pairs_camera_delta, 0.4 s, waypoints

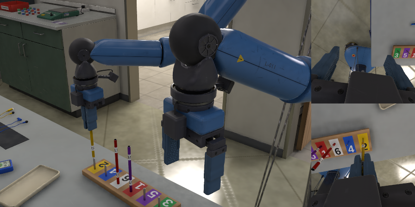R -193 63 1061, 1 91 41, -73 -27 63, 7. L 59 112 605, 1 91 41, -58 -33 75, 94. Base. Camera 669, -1 -91 -41

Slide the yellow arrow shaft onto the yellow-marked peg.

R: position x=+0 y=+9 z=+4 rotation rx=+0.0 ry=+0.0 rz=+0.1 grip=-7 | L: position x=+0 y=+0 z=+0 | base forward=+0 left=+0 turn_left=+0.0
